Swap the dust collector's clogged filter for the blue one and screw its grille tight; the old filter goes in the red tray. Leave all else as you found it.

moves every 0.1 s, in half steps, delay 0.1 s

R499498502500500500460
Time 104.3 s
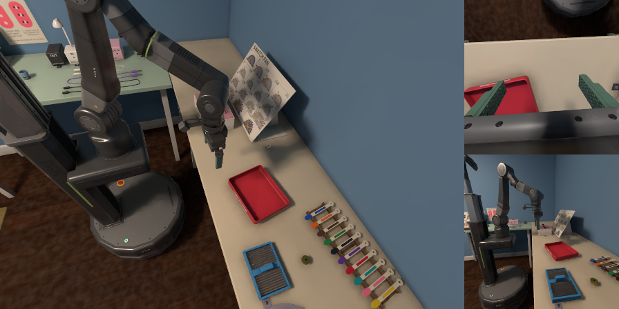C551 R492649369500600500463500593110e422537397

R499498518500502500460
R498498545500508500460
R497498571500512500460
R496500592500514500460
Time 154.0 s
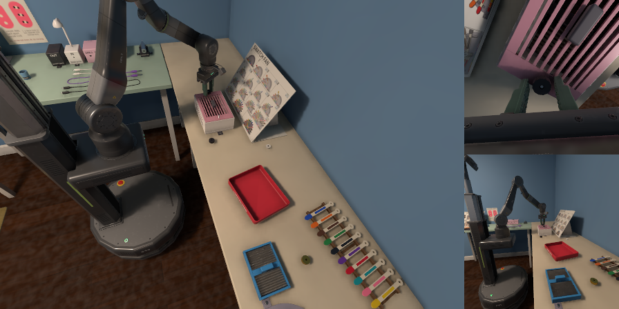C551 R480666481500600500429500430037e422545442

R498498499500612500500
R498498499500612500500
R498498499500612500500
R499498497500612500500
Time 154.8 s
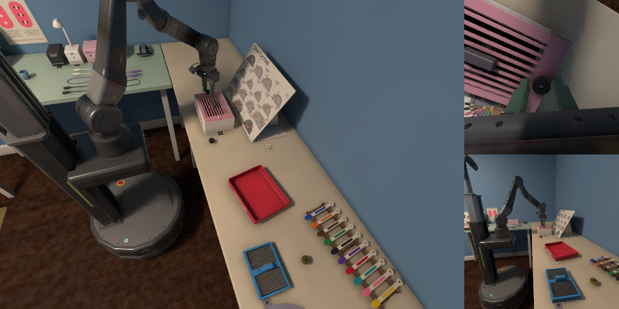C551 R480666481500600500441500581037e422545443

R499498497501612498500
R499500497501612498500
R498498499500612500500
R498498499500610500500
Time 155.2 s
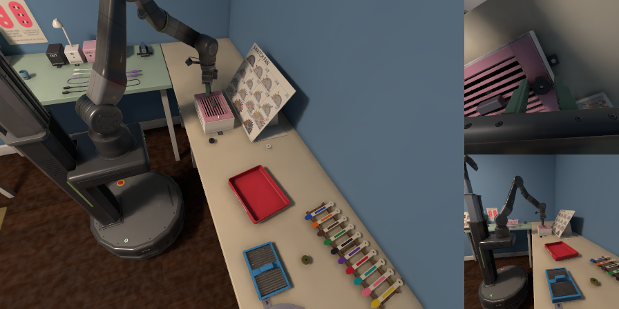C551 R480666481500600500523500597037e422545443

R499498497500610500500
R499498497500604500500
R498500499501564498500
R498500499501522498500
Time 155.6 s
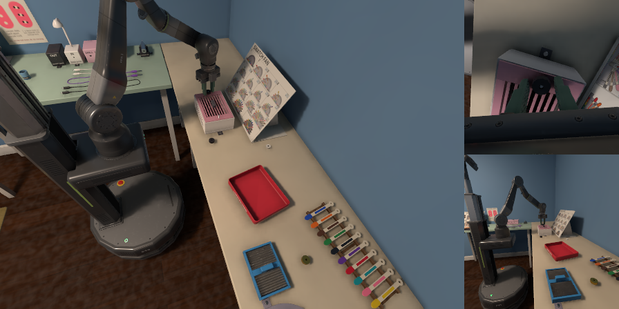C551 R480666481500600500580500560037e422546443

hold
hold
R499498497500500500463
hold
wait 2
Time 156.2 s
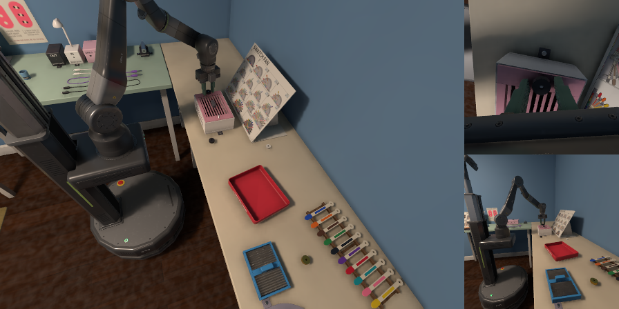C551 R480666481500600500581500559037e422545443

hold
R498498499
R498498499502492501500
R498498499502450501500
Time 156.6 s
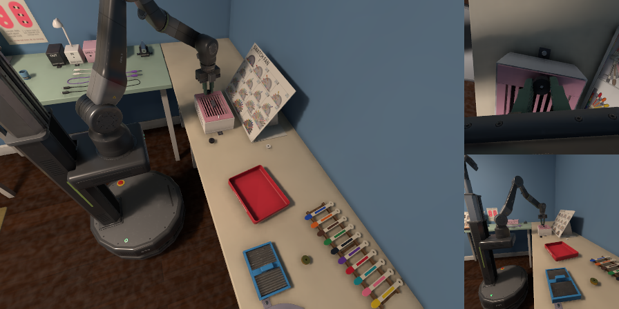C551 R480666481500600500579500561024e422545443

R498496499500408500500
R498496499500392500500
R498494499500388500500
R498494499500386500500
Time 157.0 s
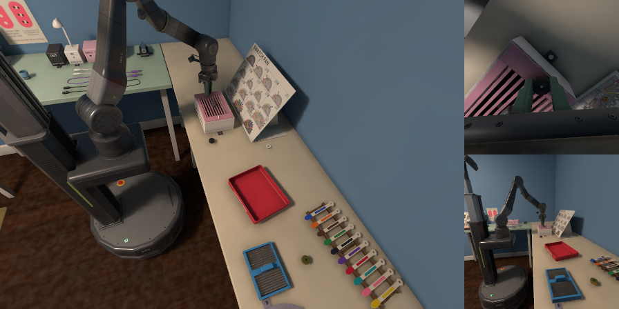C551 R480666481500600500514500599024e422545442

R498492499500386500500
R498492499500388500500
R498490499500388500500
R498490499500386500500
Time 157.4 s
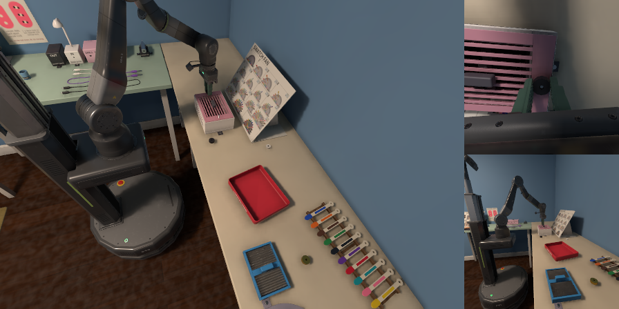C551 R480666481500600500434500575024e422545442

R498490499500386500500
R498490499500388500500
R499490497500388500500
R499490497501386498500
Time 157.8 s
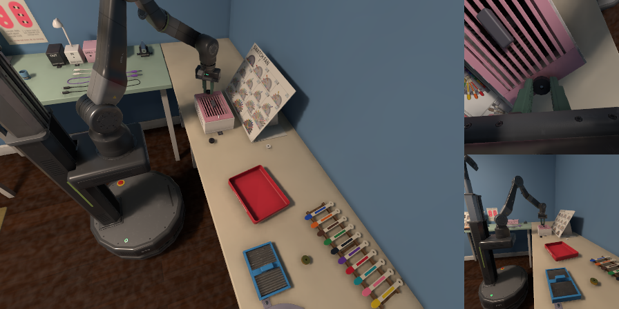C551 R480666481499600500400499498024e422545442

R498490499501386498500
R498490499500386500500
R498492499500386500500
R498492499501388498500
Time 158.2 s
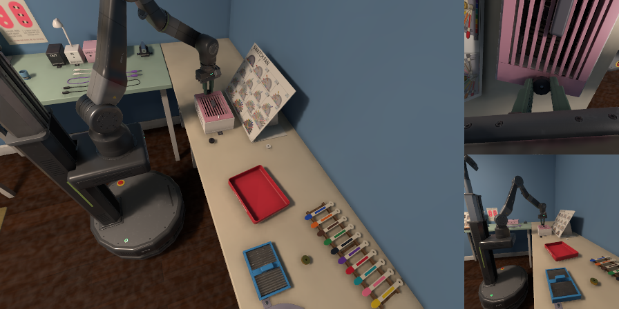C551 R480666481500600500437500422024e422545442

R498492499500388500500
R498492499500386500500
R498492499501394498500
R498492499500436500500
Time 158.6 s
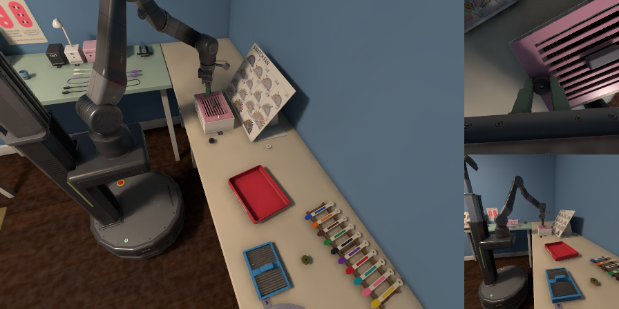C551 R480665481500600500507500400024e422545443

R499498497500478500500
hold
hold
hold
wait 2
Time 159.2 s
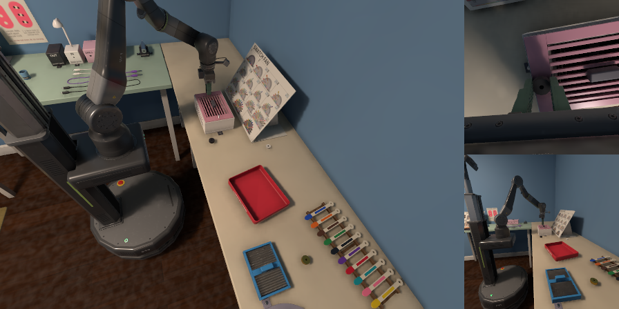C551 R480665481500600500526500403024e422545442

R497498496
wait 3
R499480497502508501500
R496464500502520501500
R478468511500550500500
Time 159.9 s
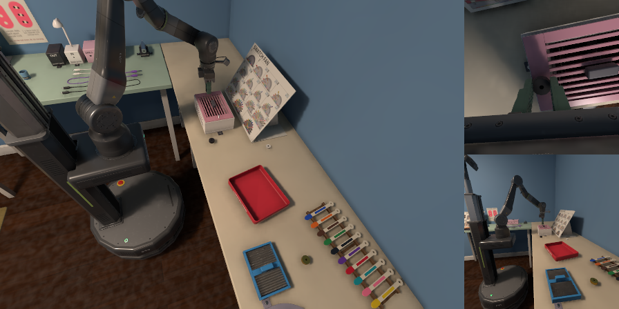C551 R480662481500600500521500402024e421544441

R459484523500580500500
R451508530500594500500
R449530529500600500500
R450546527500604500500
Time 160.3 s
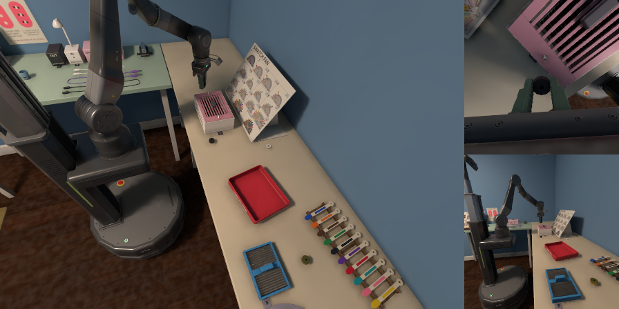C551 R470663487500600500453500412024e416543443

R457552524502604501500
R466558520502602501500
R474562513500602500500
R483562506500594500500
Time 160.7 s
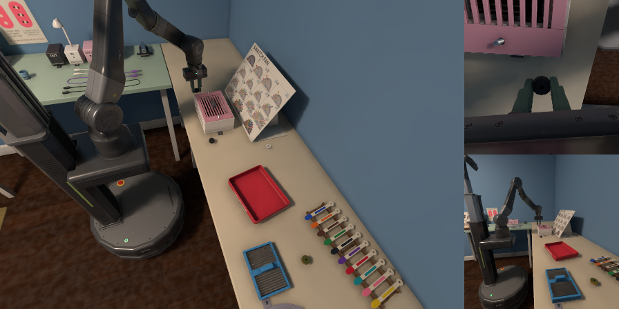C551 R463674491500600500407500462024e416546449

R492556502502578501500
R496544500502546501500
R498530499
R499514497
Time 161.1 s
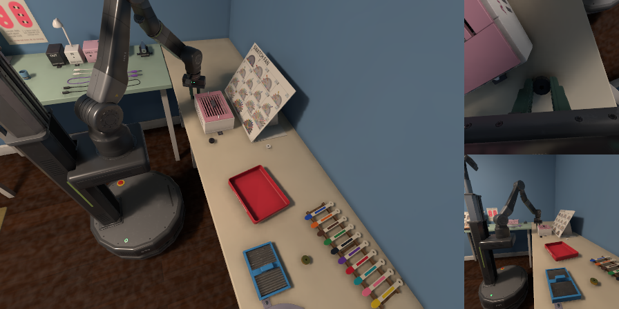C551 R461686492500600500400500509024e420552457

hold
hold
R499500497500500500533
hold
hold
